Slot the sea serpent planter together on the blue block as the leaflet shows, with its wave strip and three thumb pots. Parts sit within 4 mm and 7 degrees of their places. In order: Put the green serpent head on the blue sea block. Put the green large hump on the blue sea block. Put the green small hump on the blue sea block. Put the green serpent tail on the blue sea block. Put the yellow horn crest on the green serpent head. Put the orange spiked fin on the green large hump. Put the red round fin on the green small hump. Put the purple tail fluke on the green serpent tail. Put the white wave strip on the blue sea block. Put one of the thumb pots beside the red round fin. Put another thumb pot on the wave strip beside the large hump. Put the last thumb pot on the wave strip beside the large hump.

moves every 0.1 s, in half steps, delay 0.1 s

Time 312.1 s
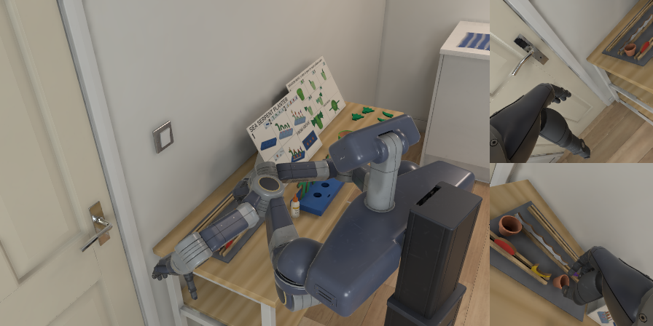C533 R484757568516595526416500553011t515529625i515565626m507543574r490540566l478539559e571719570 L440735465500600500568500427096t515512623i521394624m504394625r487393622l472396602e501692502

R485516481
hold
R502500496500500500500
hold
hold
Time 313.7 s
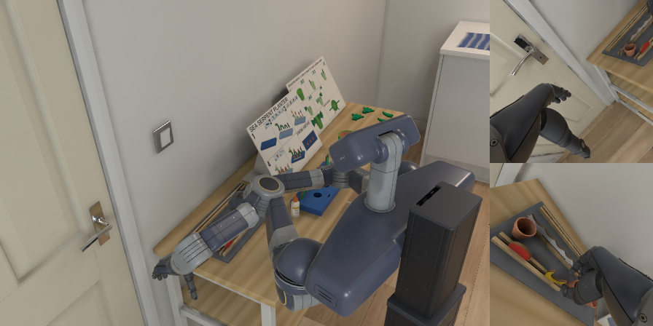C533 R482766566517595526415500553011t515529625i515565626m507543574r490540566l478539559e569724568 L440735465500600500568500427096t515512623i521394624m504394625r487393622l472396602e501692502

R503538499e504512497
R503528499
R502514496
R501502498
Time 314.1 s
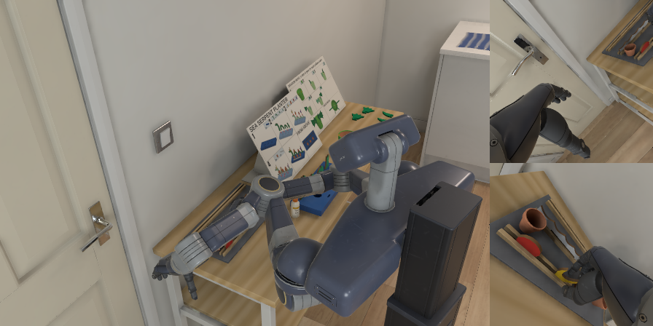C533 R482773566517595526415500553011t515529625i515565626m507543574r490540566l478539559e570726567 L440735465500600500568500427096t515512623i521394624m504394625r487393622l472396602e501692502

hold
Rt500506500i500494500
hold
Rt500506500i501493500
Rt500506500i501493500
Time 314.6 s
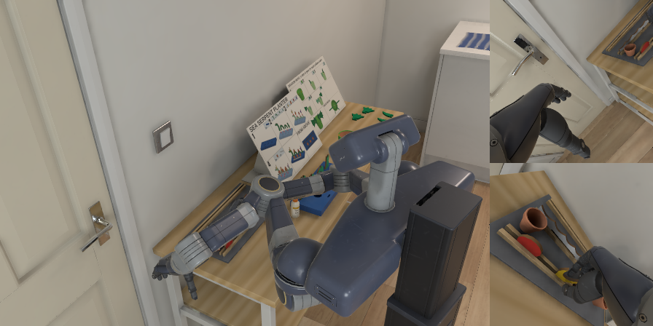C533 R482773566516595526415500553004t515533625i515561626m507543574r490540566l478539559e570726567 L440735465500600500568500427096t515512623i521394624m504394625r487393622l472396602e501692502

Rt500505500i501493500
Rt500506499i501493499
Ri500498499
Rt500507498i501492497
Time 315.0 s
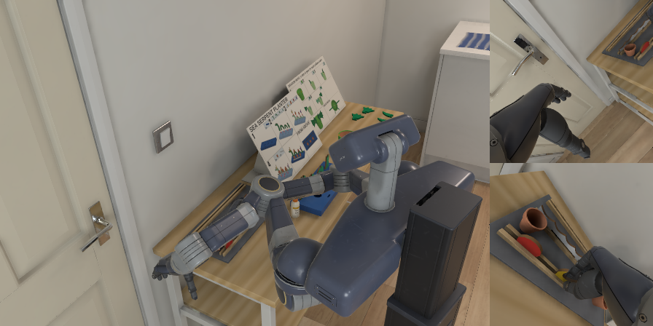C533 R482772566516595526415500553000t515538625i516556627m507543574r490540566l478539559e570726567 L440735465500600500568500427096t515512623i521394624m504394625r487393622l472396602e501692502

Rt501512496i502486495m500500497r500500497l501501498
Rt502515494i503481493l501501497
Rt502515494i503482493m500500497r500500497
R501496498m500500497r500500497l501500498
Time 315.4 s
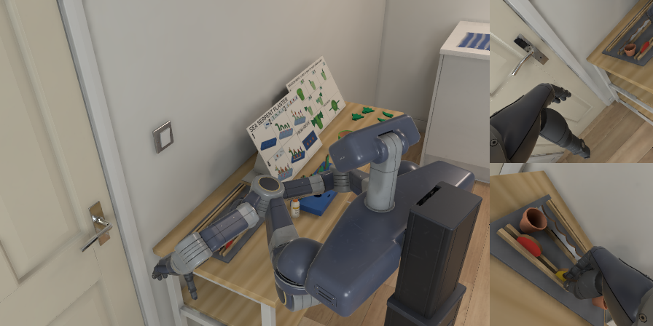C533 R482772566516595526415500553000t515539624i516555626m507543572r490540563l479540557e570726567 L440735465500600500568500427096t515512623i521394624m504394625r487393622l472396602e501692502

R501480498m500500497r500500497l501500498
R501464498m500500497l500500498
R504462497m500500497r500500497l500500498
R504470497
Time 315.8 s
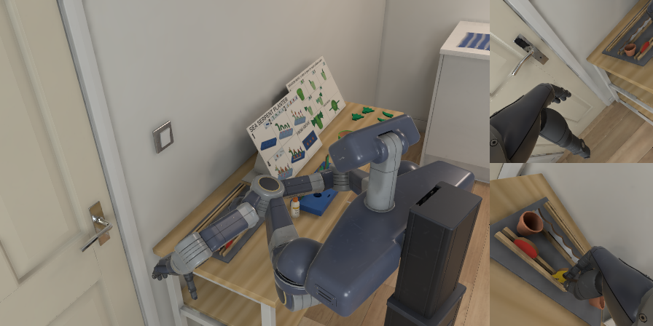C533 R482768566516595526415500553000t515539624i516554626m507544568r490540560l479540554e569724568 L440735465500600500568500427096t515512623i521394624m504394625r487393622l472396602e501692502

R502482501m500500497r500501497l500501498
hold
R501498498
Rm500501498r499501499l500501499
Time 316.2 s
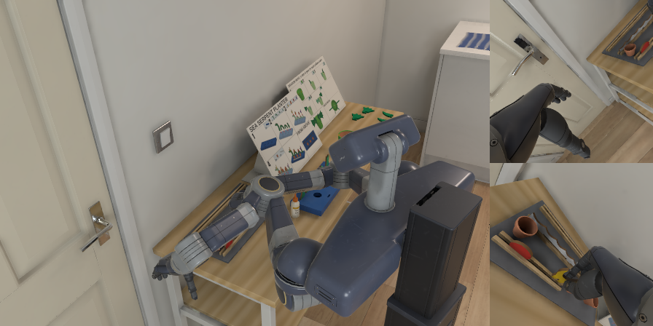C533 R482765566516595526415500553000t515539624i516554626m507544565r491541557l479541552e569723568 L440735465500600500568500427096t515512623i521394624m504394625r487393622l472396602e501692502

R501494498
R501476498
R503454499500498500500m500501499r500501499l500501499e499476506
R513432506500492500500e511464514
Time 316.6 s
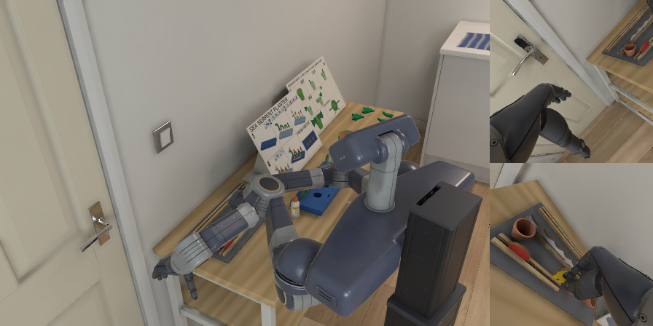C533 R482759566516595526415500552000t515539624i516554626m507545563r490542557l478542551e569720569 L440735465500600500568500427096t515512623i521394624m504394625r487393622l472396602e501692502

R523416513500484500500e526460519
R529406518500480500500e537462520
R532404520499476502500e540462517
R539416525499472502500e554470517
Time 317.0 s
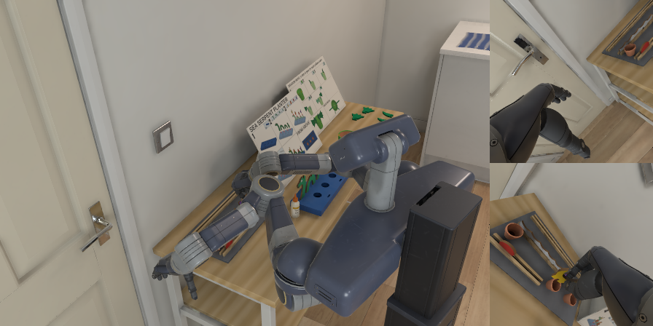C533 R487740570511595528408499539000t515539624i516554626m507545563r490542556l478542551e576712573 L440735465500600500568500427096t515512623i521394624m504394625r487393622l472396602e501692502

R544434528502466501500
R547456532501464503500
R549476533499464502500
R549490533499464502500
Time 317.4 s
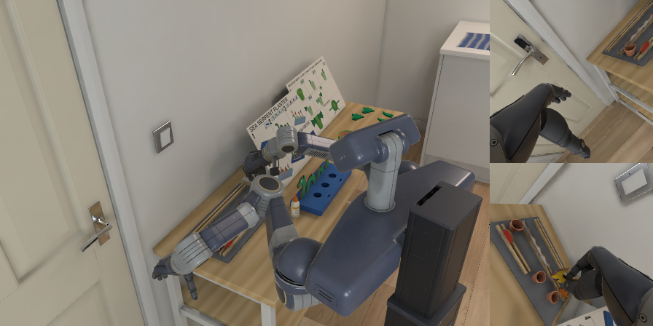C533 R497730577502595531401498514000t515539624i516554626m507545563r490542556l478542551e591711575 L440735465500600500568500427096t515512623i521394624m504394625r487393622l472396602e501692502

R549496533499464502500
R549500533499464502500
R549500533500462500500
R547498532500462500500e542516491
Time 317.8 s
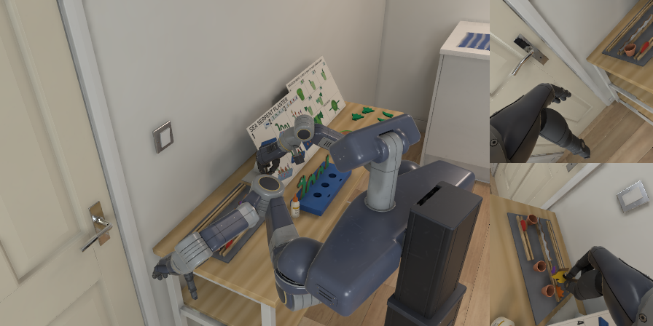C533 R507729585493595530401497485000t515539624i516554626m507545563r490542556l478542551e604717574 L440735465500600500568500427096t515512623i521394624m504394625r487393622l472396602e501692502

R547498532499464502500e530512492
R549500533499464502500e526512493
R549500533500464500500
R547500532500462500500
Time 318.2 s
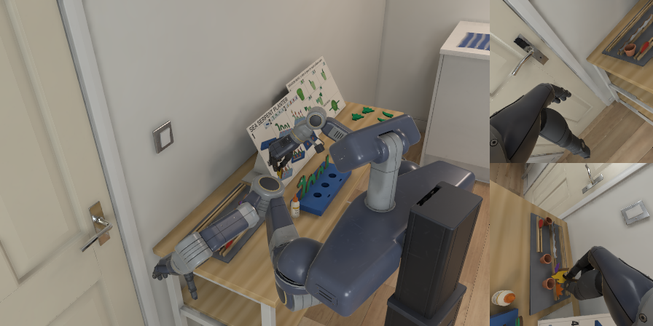C533 R518729593484595526409496459000t515539624i516554626m507545563r490542556l478542551e610720572 L441735465500600500568500427096t515512623i521394624m504394625r487393622l472396602e501692502

R547500532499462502500
R547500532499464502500
R547504532500464500500
R546510533500462500500
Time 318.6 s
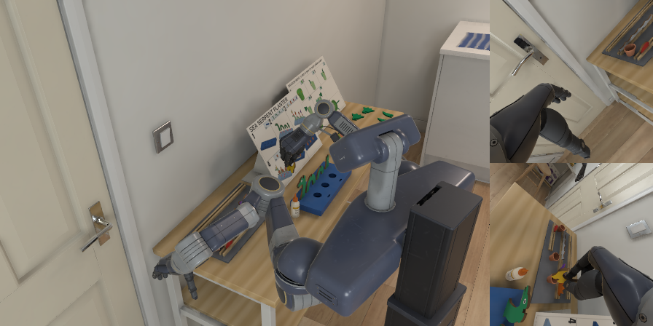C533 R528730600476595519424494435000t515539624i516554626m507545563r490542556l478542551e611720572 L441735465500600500568500427096t515512623i521394624m504394625r487393622l472396602e501692502

R544516533500464500500
R540526528500468500500e490484506
R535534524500472500500
R521534512501484498500
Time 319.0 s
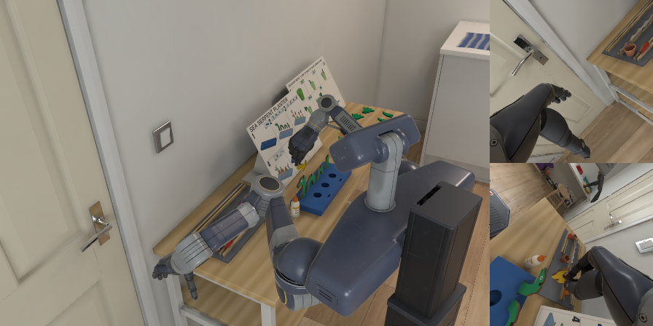C533 R536736607471595512443493418000t515539624i516554626m507545563r490542556l478542551e609718573 L441735465500600500568500427096t515512623i521394624m504394625r487393622l472396602e501692502

R506530501501494498500
R502516496
hold
R499498497
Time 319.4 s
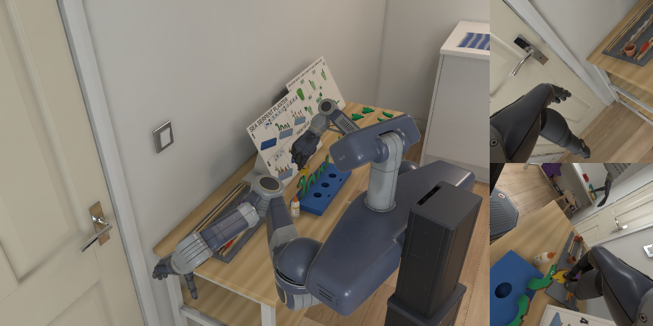C533 R537740607472595512445494417000t515539624i516554626m507545563r490542556l478542551e609720573 L441735465500600500568500427096t515512623i521394624m504394625r487393622l472396602e501692502

hold
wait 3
R498498495
hold
hold
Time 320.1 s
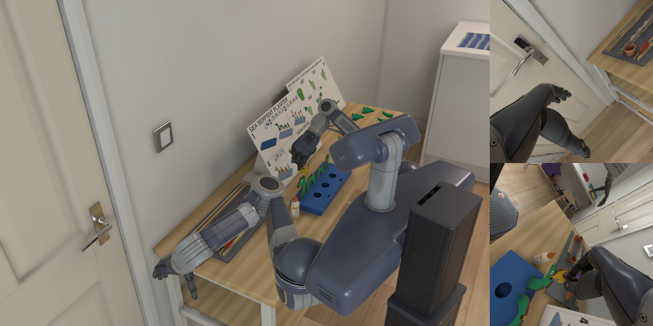C533 R537740607472595512445494417000t515539624i516554626m507545563r490542556l478542551e609720573 L441735465500600500568500427096t515512623i521394624m504394625r487393622l472396602e501692502

hold
R501504498499502502500
R501510498497502501500
R501514498
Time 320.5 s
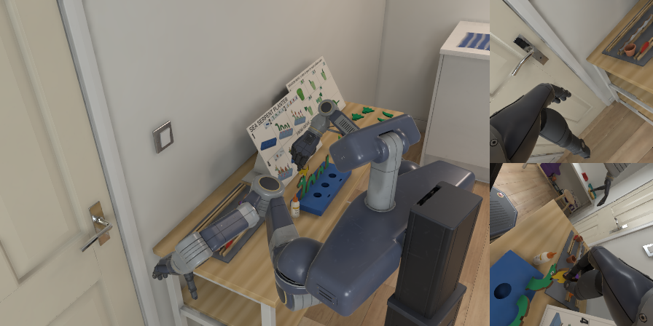C533 R537741607471595511444493417000t515539624i516554626m507545563r490542556l478542551e609721572 L441735465500600500568500427096t515512623i521394624m504394625r487393622l472396602e501692502

R501516498t503515495r500501500
R501516498
R501516498
R500516496
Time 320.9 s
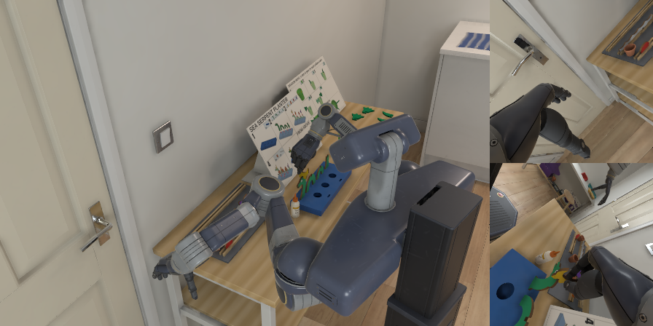C533 R537745608471595511444492417000t515539624i516554626m507545563r490543556l478542551e609723572 L441735465500600500568500427096t515512623i521394624m504394625r487393622l472396602e501692502

R500514496
hold
R501500498
hold
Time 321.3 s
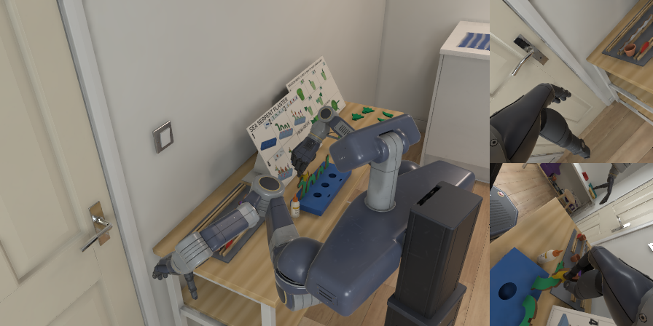C533 R537747607471595511444493417000t515539624i516554626m507545563r490543556l478542551e609724571 L441735465500600500568500427096t515512623i521394624m504394625r487393622l472396602e501692502

hold
Rt502511496i502487495
R499498497t501504499i501496499
R499496497t500499500i500501500
Rt500498500i500502500
